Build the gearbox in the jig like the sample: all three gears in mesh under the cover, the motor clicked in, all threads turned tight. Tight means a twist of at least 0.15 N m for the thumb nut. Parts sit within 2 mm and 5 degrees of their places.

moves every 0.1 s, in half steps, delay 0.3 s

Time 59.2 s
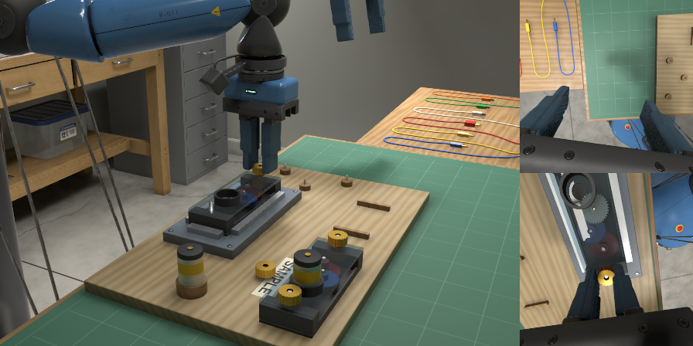C521 R499573447500600500420500561021e419519441 L543535510518598488434503425094e461508536

R500500500500616498500
R500500500500616500500
R500500500500618500500
R500500500500618500500
R500500500500616500500
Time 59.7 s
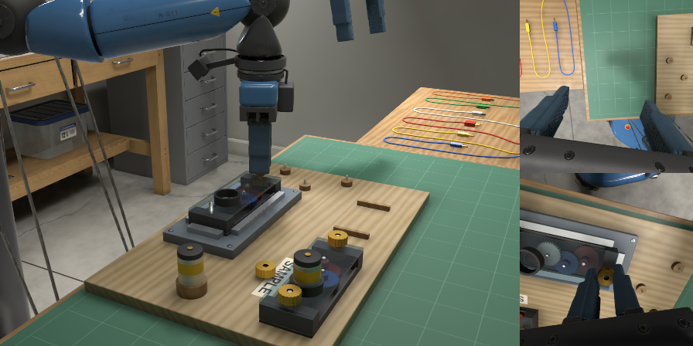C521 R499573448500600500518500598021e419519441 L543535510518598488434503425094e461508536

R500500500500616500500
R500500498500616500500
R500500498500616500500
R500500500500616500500
R500500500500616500500
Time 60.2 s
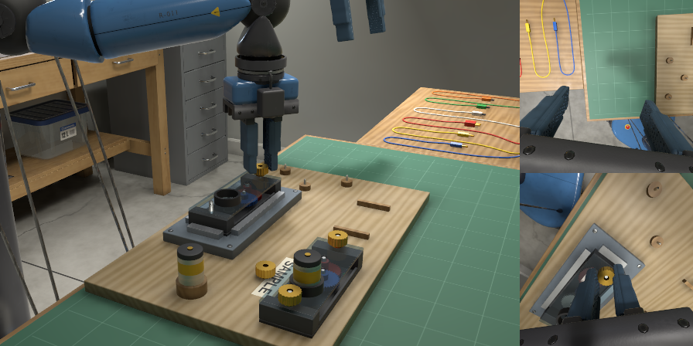C521 R499574448500600500596500527021e419519441 L543535510518598488434503425094e461508536

R500500500500614500500
R500500500500602500500
R500500500500582500510
R500500500500550500508
R500500500500522500500
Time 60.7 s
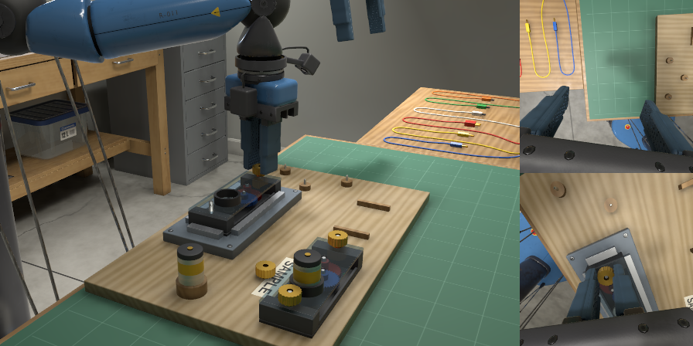C521 R499574447500600500569500428021e419519441 L543535510518598488434503425094e461508536

hold
hold
hold
hold
hold
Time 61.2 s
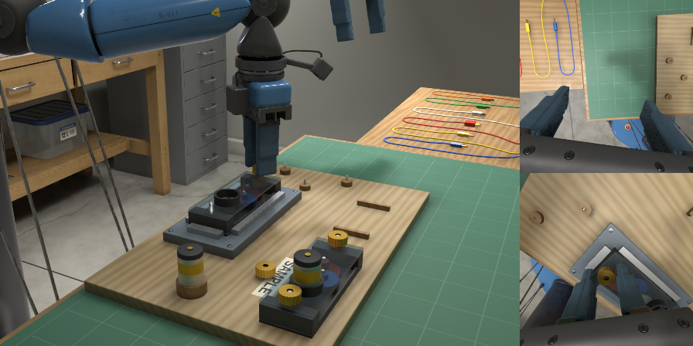C521 R499574447500600500542500409029e419519441 L543535510518598488434503425094e461508536

R498498500500472500500
R500498500500442500500
R500500500500418500500
R500500500500402500500
R498500500500394500500
R500500500500392500500
R500498500500392500500
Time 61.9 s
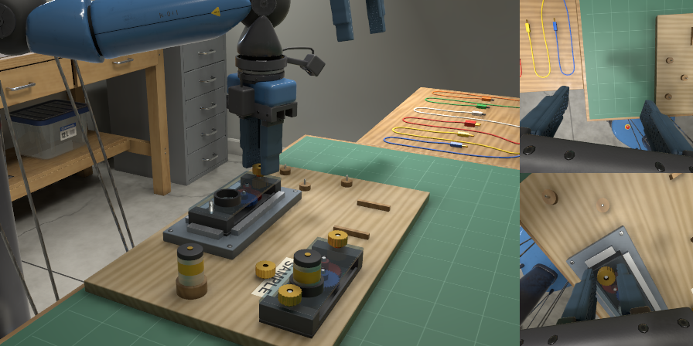C521 R499574447500600500573500432029e419519441 L543535510518598488434503425094e461508536

R500498500500392500500
R500500500500392500500
R500500500500392500500
R500500500500392500500
R498500500500392500500
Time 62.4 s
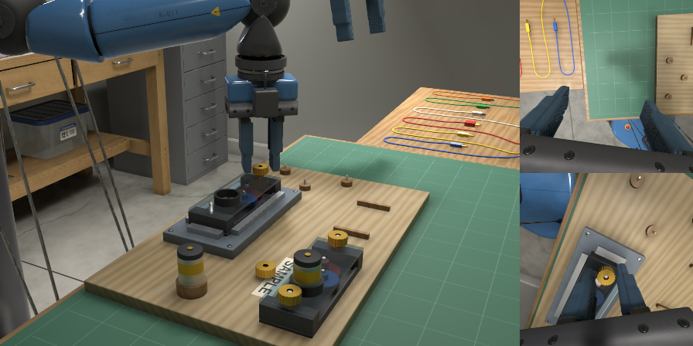C521 R499573447500600500598500517029e419519441 L543535510518598488434503425094e461508536

R498500500500392500500
R500498500500392500500
R500498500500392500500
R500500500500392500500
R500500500500392500500
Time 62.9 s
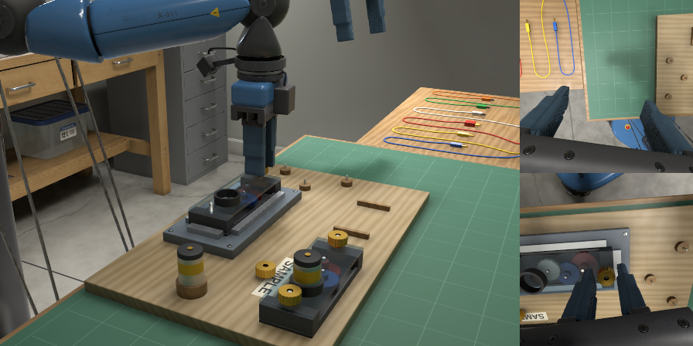C521 R499574447500600500526500597029e419519441 L543535510518598488434503425094e461508536

R500498500498394500500
R500498500498392500500
R500500500500392500500
R500500500500392500500
R498500500500392500500
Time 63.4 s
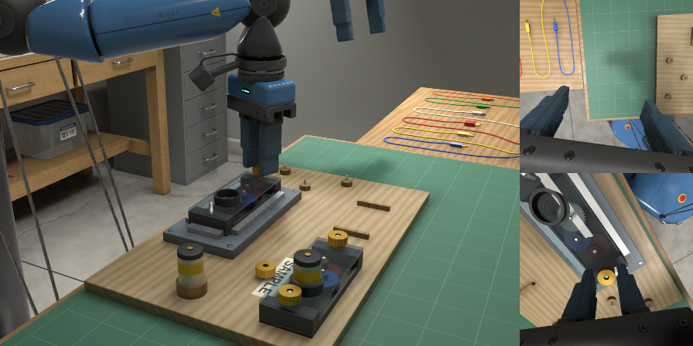C521 R499574447500600500431500572029e419519441 L543535510518598488434503425094e461508536

R498500500500392500500
R500500500500396500500
R500498500500410500500
R500498500500432500483
R500500500500462500500
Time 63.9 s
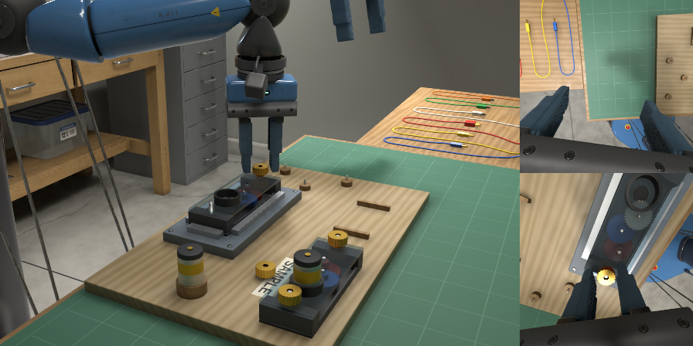C521 R499574447500600500403500478029e419519441 L543535510518598488434503425094e461508536

hold
R500500500500498500500
hold
hold
R500500500500506500500
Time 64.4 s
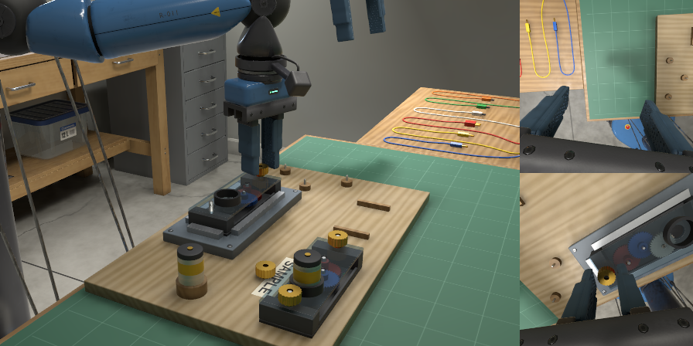C521 R499574447500600500427500432025e419519441 L543535510518598488434503425094e461508536

R500500500500530500500
R500500500500558500500
R500500500500586500500
R500500500500606500500
R500500500500614500500
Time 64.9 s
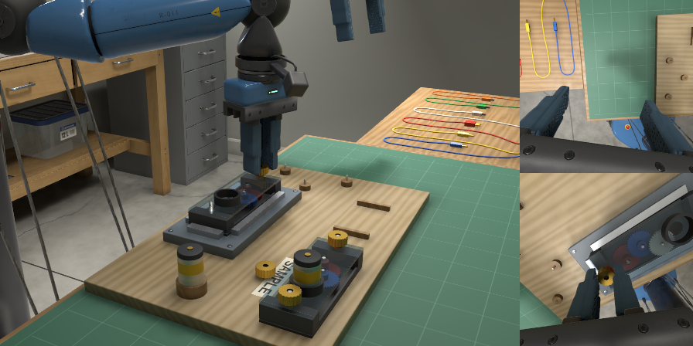C521 R499574447500600500421500439022e419519441 L543535510518598488434503425094e461508536

R500500500500616500500
R500500500500616500500
R500500500500616500500
R500500500500616500500
R500500500500616500500
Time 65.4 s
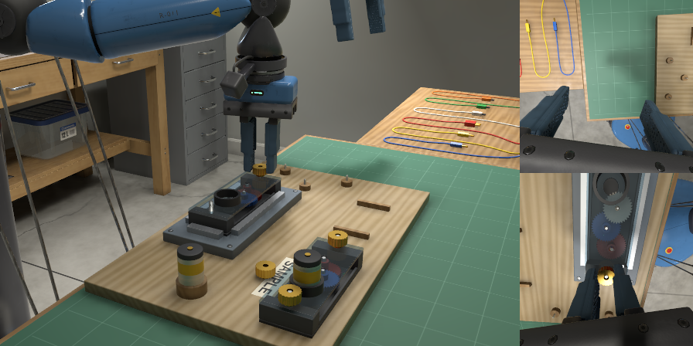C521 R499574447500600500405500532022e419519441 L543535510518598488434503425094e461508536

R500500500500616500500
R500500500500616500500
R500500500500616500500
R500500500500616500500
R500500500500616500500
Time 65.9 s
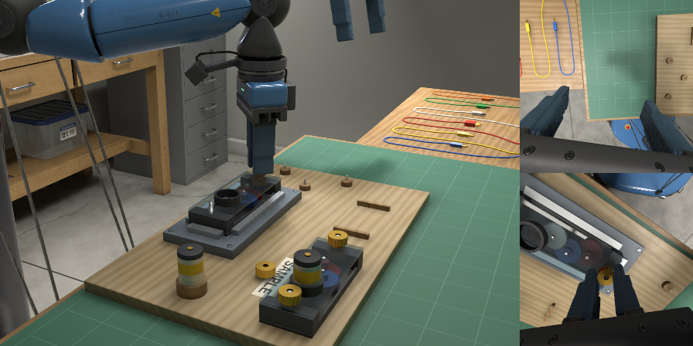C521 R499574447500600500475500597022e419519441 L543535510518598488434503425094e461508536

R500500500500616500500
R500500500500616500500
R500500500500616500500
R500500500500616500500
R500500500500616500500
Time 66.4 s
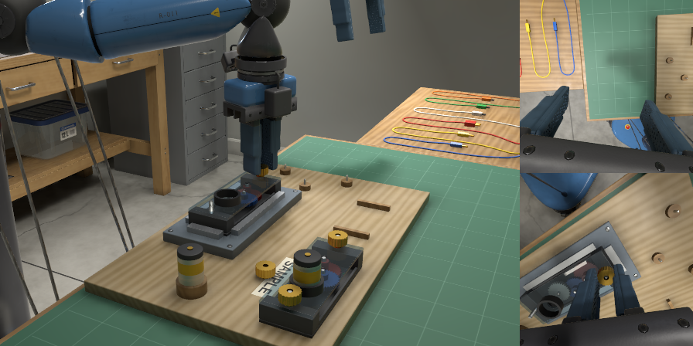C521 R499574447500600500582500557022e419519441 L543535510518598488434503425094e461508536

R500500500500616500500
R500500500500614500500
R500500500500602500500
R500500500500584500510
R500500500500552500507
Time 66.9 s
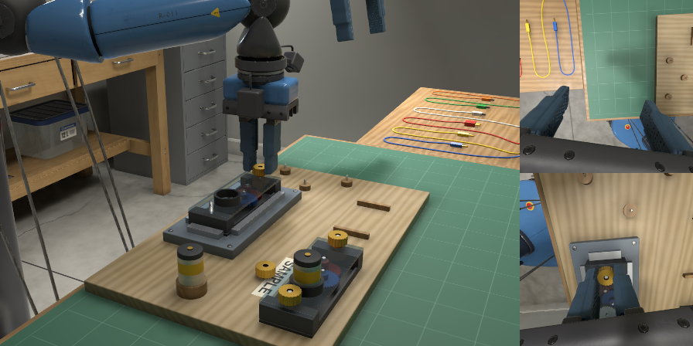C521 R499574447500600500588500453022e419519441 L543535510518598488434503425094e461508536

R500500500500522500500
hold
hold
hold
hold
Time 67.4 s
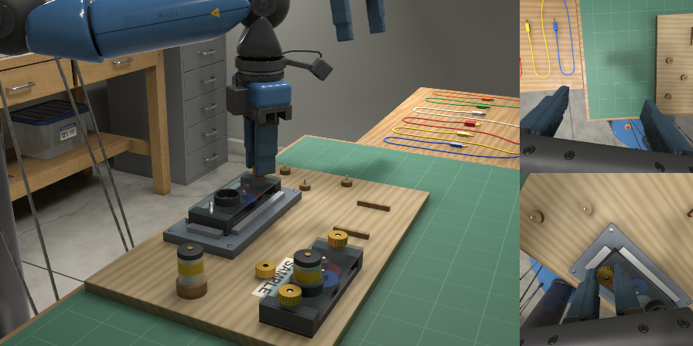C521 R499574447500600500542500409029e419519441 L543535510518598488434503425094e461508536

hold
R500498500500472500500
R500498500500442500500
R500498500500418500500
R498500500500400500500
R498500500500394500500
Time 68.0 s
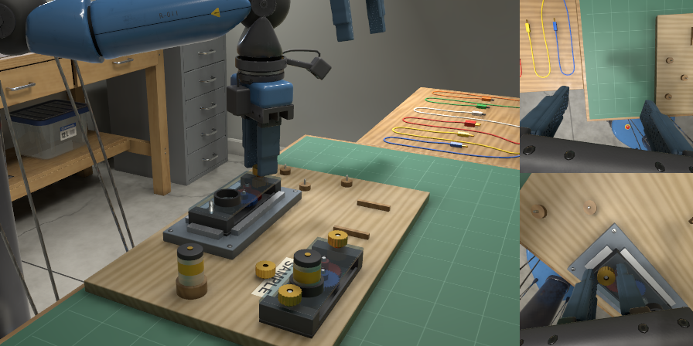C521 R499574447500600500555500417029e419519441 L543535510518598488434503425094e461508536

R500500500500392500500
R500500500500392500500
R500500500500392500500
R500498500500392500500
R500498500500392500500
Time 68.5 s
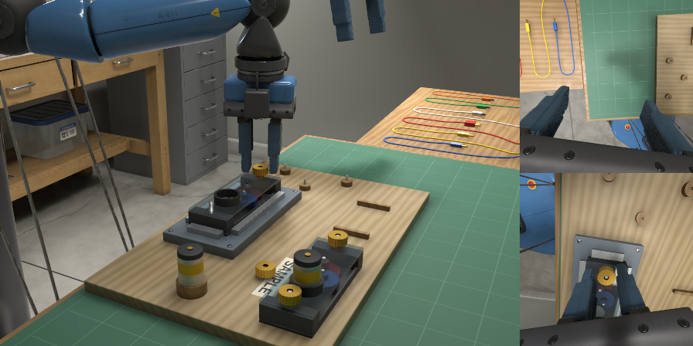C521 R499574447500600500600500497029e419519441 L543535510518598488434503425094e461508536

R500500500500392500500
R500500500500392500500
R500500500500392500500
R500500500500392500500
R500500500500392500500
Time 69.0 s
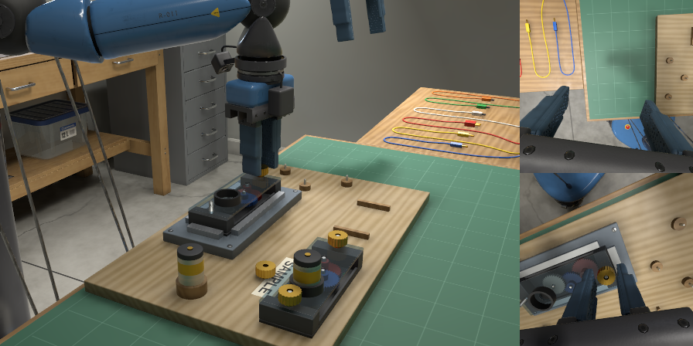C521 R499574447500600500554500584029e419519441 L543535510518598488434503425094e461508536

R498498500498392500500
R498498500498392500500
R500500500500392500500
R500500500500392500500
R500500500500392500500
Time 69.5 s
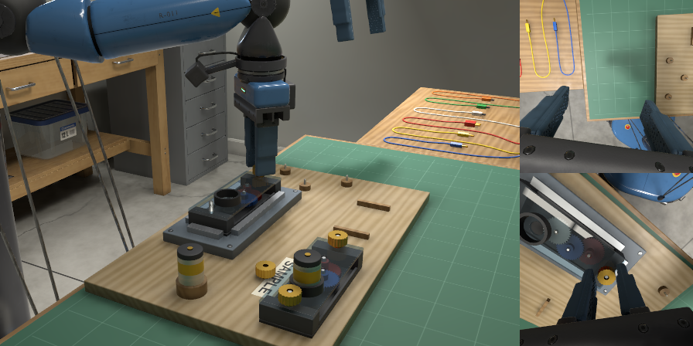C521 R499574447500600500456500590029e419519441 L543535510518598488434503425094e461508536

R500500500500392500500
R500498500500392500500
R500498500500392500500
R500500500500396500500
R498500500500412500500
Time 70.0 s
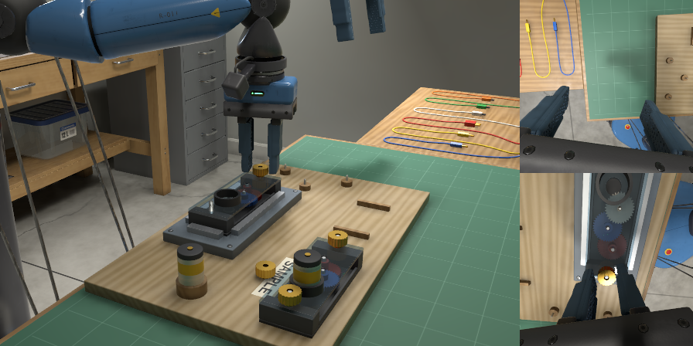C521 R499574447500600500400500508029e419519441 L543535510518598488434503425094e461508536

R498500500500432500483
R500500500500460500500
hold
hold
hold
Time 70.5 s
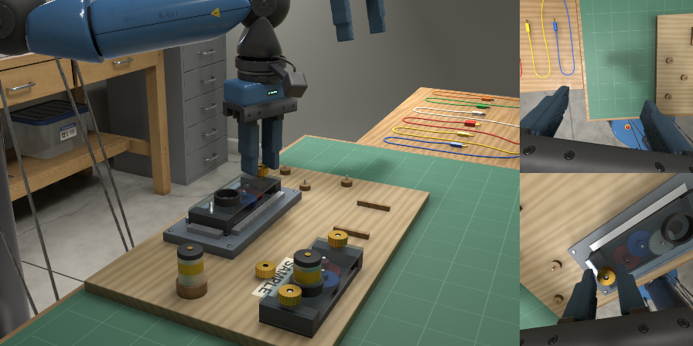C521 R499574447500600500423500436029e419519441 L543535510518598488434503425094e461508536

hold
R500498500500506500500
R500498500500528500500
R500498500500554500500
R500500500500580500500
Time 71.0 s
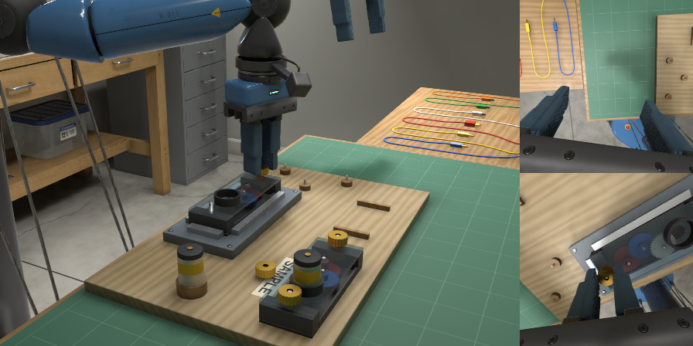C521 R499574447500600500427500432022e419519441 L543535510518598488434503425094e461508536

R500500500500600500500
R500500500500606500500
R500500500500608500500
R500500500500608500500
R500500500500608500500
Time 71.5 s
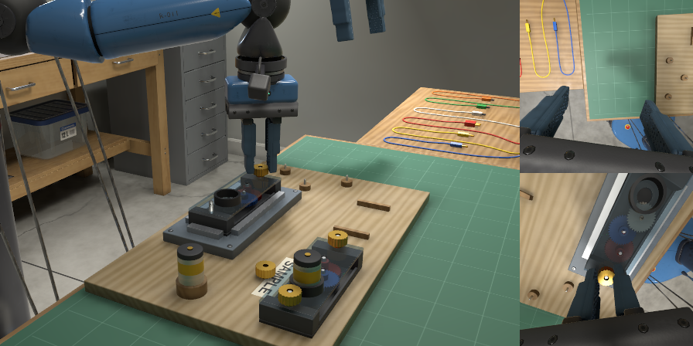C521 R499574447500600500400500494022e419519441 L543535510518598488434503425094e461508536

R500500500500608500500
R500500500500608500500
R500500500500608500500
R500500500500608500500
R500500500500608500500
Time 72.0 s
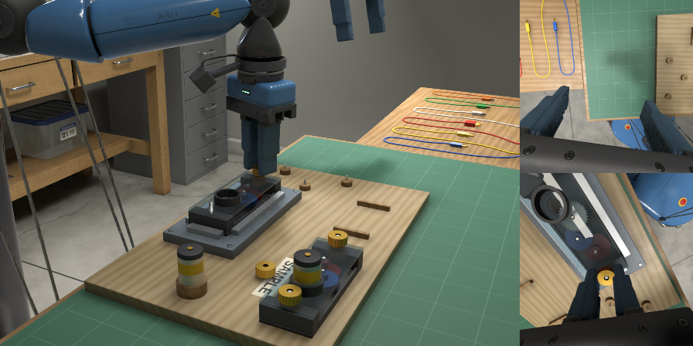C521 R499574447500600500443500582022e419519441 L543535510518598488434503425094e461508536

R500500500500608500500
R500500500500608500500
R500500500500608500500
R500500498500608500500
R500500498500608500500
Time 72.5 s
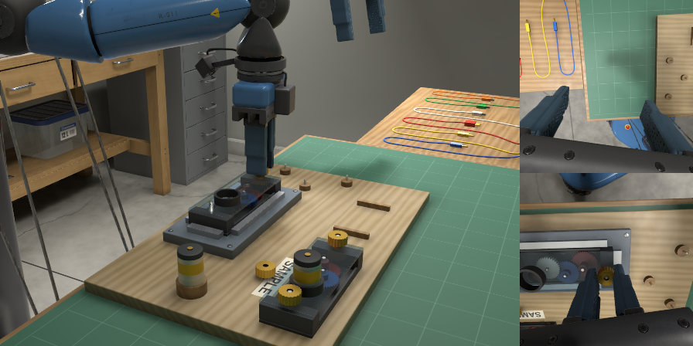C521 R499574448500600500541500591022e419519441 L543535510518598488434503425094e461508536

R500500500500608500500
R500500500500608500500
R500500500500608500500
R500500500500606500500
R500500500500600500500
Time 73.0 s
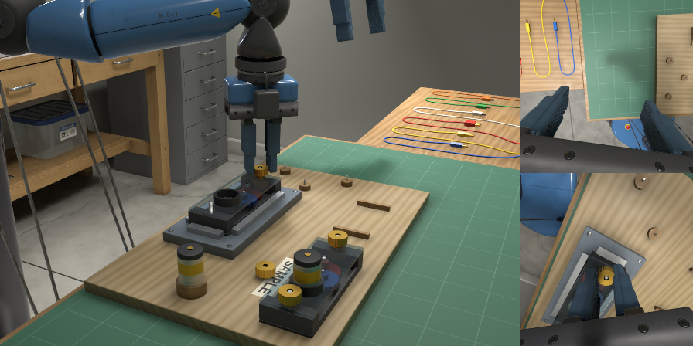C521 R499574448500600500599500511022e419519441 L543535510518598488434503425094e461508536

R500500498500590500500
R500500498500574500500
R500500500500560500500
R500500500500548500500
R500500500500536500500
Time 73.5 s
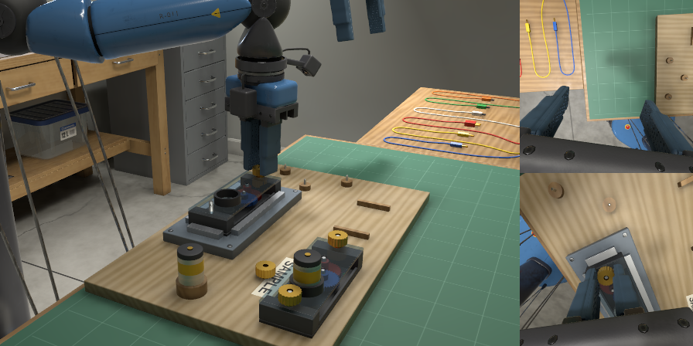C521 R499574447500600500569500428022e419519441 L543535510518598488434503425094e461508536

R500500500500522500500
hold
hold
R500500500500502500510
R500500500500502500508
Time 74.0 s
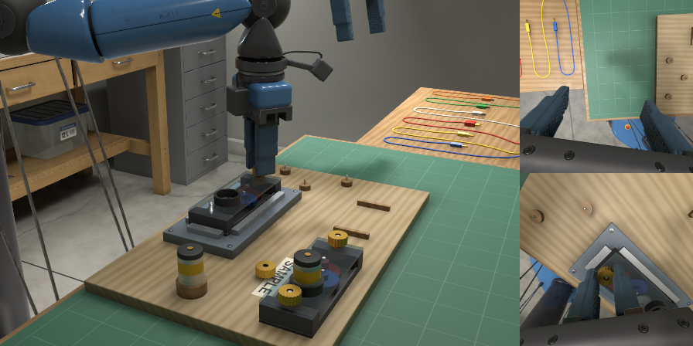C521 R499574447500600500543500410022e419519441 L543535510518598488434503425094e461508536

hold
hold
R500496500
R500482500
R498468498500498498500
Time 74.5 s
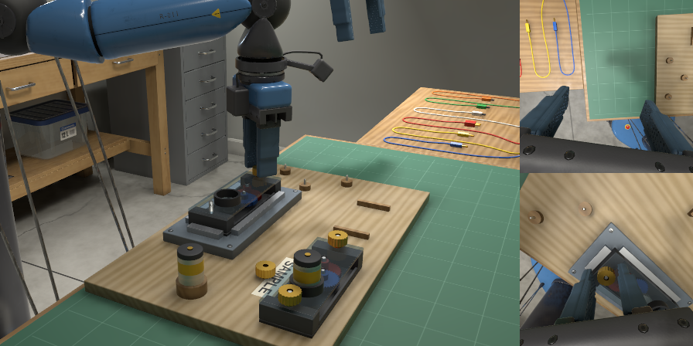C521 R499574447500600500542500409031e419519441 L543535510518598488434503425094e461508536

R500466494500484500500
R499472488500466500500
R501482480500442500500
R500494472500420500500
R502498468500412500500
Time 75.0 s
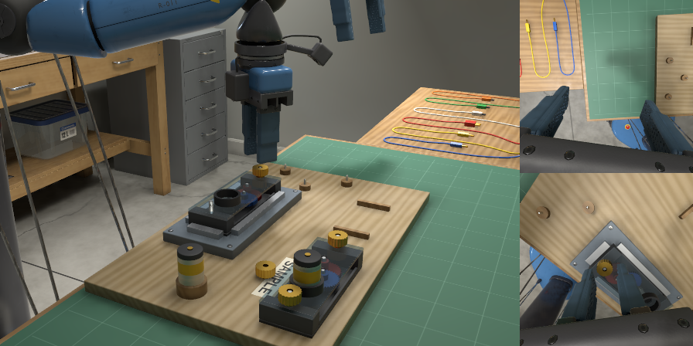C521 R499568446500600500550500413029e420519441 L543535510518598488434503425094e461508536

R500500468498410500500
R500502468498408500500
R500504468500408500503
R502504470500408500500
R502504470500408500500
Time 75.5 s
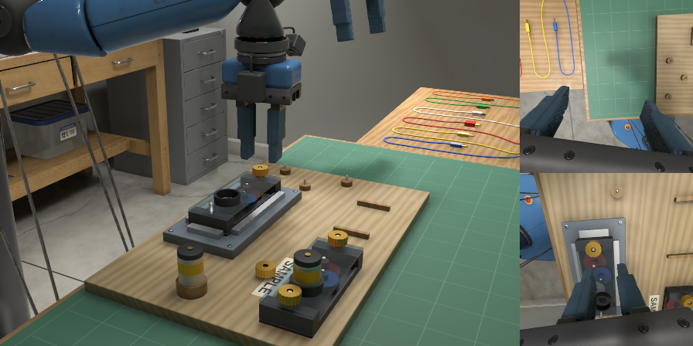C521 R499566439500600500596500473029e420519440 L543535510518598488434503425094e461508536

R500504468500408500500
R500504468498408500500
R500504468498408500500
R500504468500408500500
R500506468500408500500
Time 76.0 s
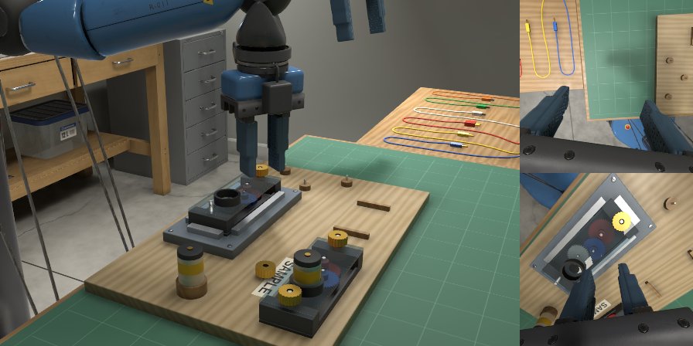C521 R500568430500600500583500557032e421519439 L543535510518598488434503425094e461508536

R500506468500410500503
R502506468498410500500
R502506468498408500500
R500506470500408500500
R500506470500408500500
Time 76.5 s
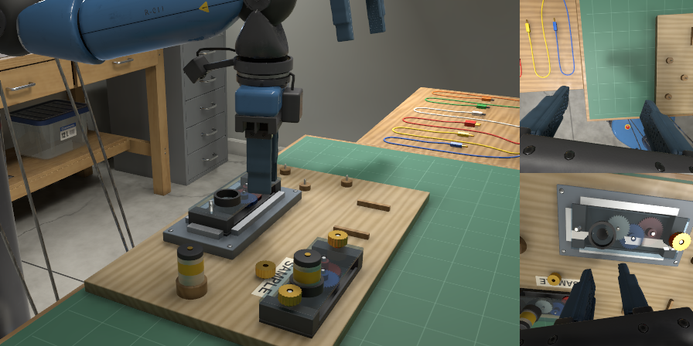C521 R500569421500600500510500599032e422519437 L543535510518598488434503425094e461508536

R500508468500408500500
R500508468500408500500
R502508468498408500500
R502508468498410498500
R500508468500410500500
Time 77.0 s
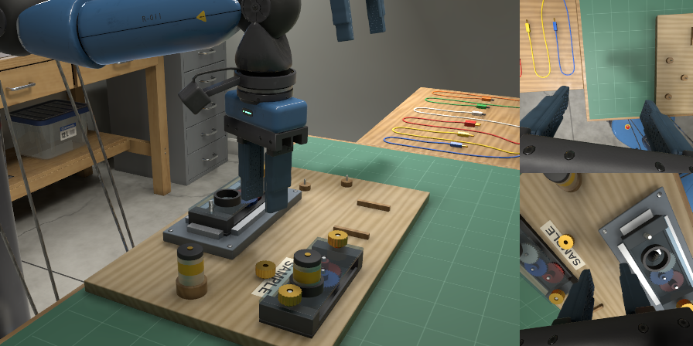C521 R500572412500600501430499571035e424518435 L543535510518598488434503425094e461508536

R500510470500408500500
R500510468500408500500
R500510468500410500500
R502512470500414498500
R500514474498422498500
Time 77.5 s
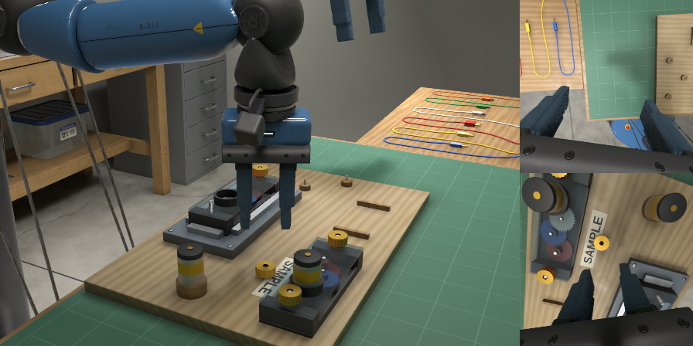C521 R500574403500600500400500492035e426518433 L543535510518598488434503425094e461508536

R499512480498440500500
R499510488500460500500
R502506494500480500500
R500504498500492500500
R500502498
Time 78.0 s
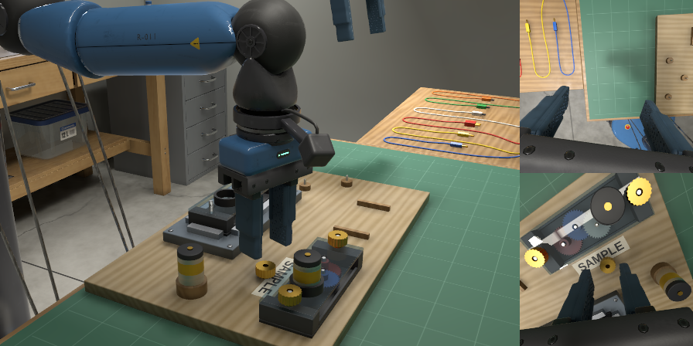C521 R501578396500600500429500430035e428517431 L543535510518598488434503425094e461508536

hold
hold
hold
R498510502
R498520502
R500522502
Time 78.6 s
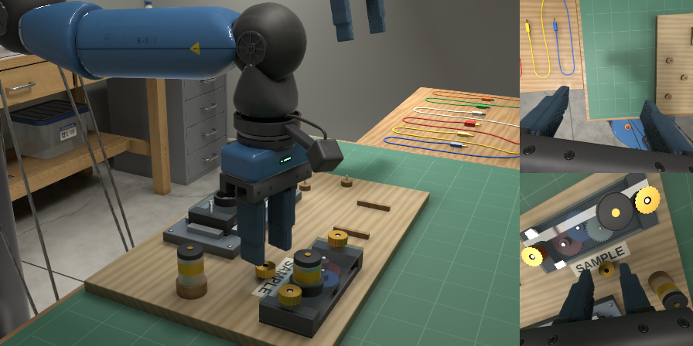C521 R501579395500600500433500426035e429517430 L543535510518598488434503425094e461508536

R500518500
R500512500
hold
hold
R498500500500500500477
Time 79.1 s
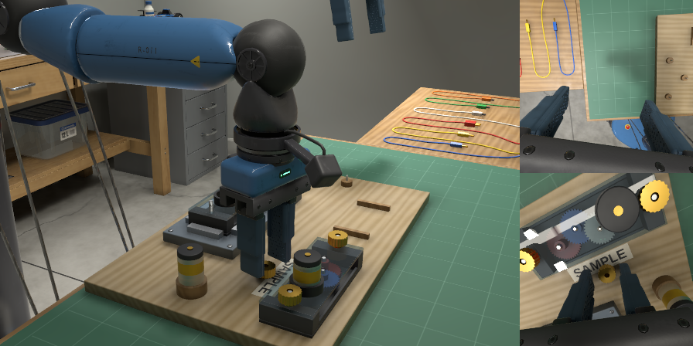C521 R501583396500600500433500426035e429517430 L543535510518598488434503425094e461508536

hold
hold
R500498500
hold
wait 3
R500484500
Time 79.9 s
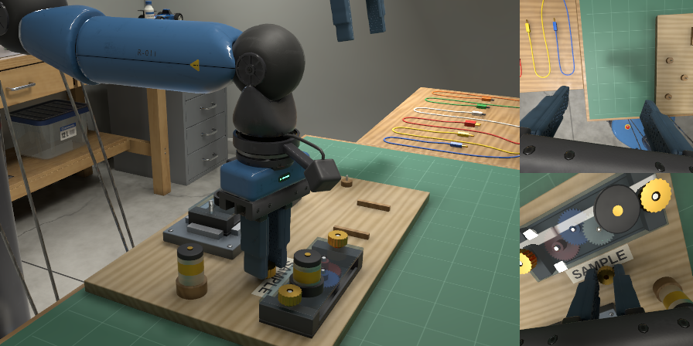C521 R501584396500600500433500426022e429517430 L543535510518598488434503425094e461508536

R498464502500498500500
R487450517500494500500
R474442534500490500500
R459440553500484500500
R450444567500478500500
R446454569500476502500
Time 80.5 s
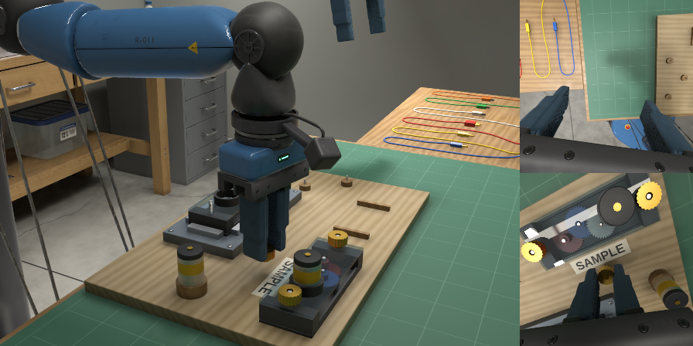C521 R500577397500600500435500424022e427517431 L543535510518598488434503425094e461508536

R450466565502478502500
R463482550502484500500
R476496531500490500500
R489502515
R496504506502498502500
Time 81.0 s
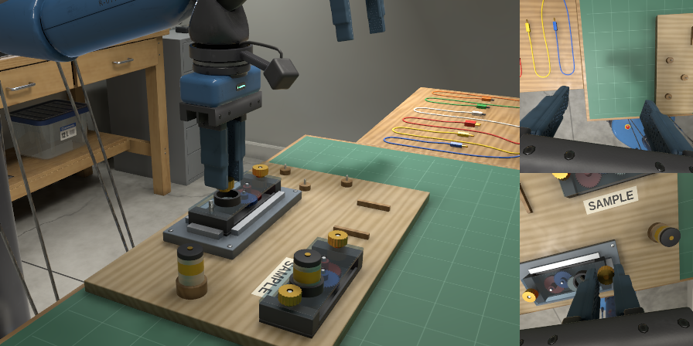C521 R487563414500600500450500413022e412520439 L543535511518598488434503425094e461508536

R498502502
hold
hold
R500508502
R498518502
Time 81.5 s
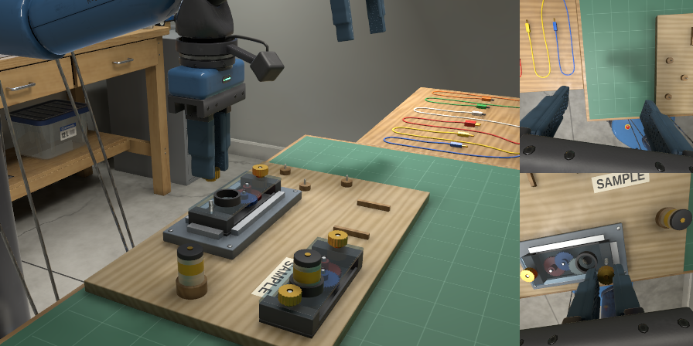C521 R483563418500600501454500411022e408520440 L543535510518598488434503425094e461508536

R498522500
R500522500
R500520500
R500516500
R500514500
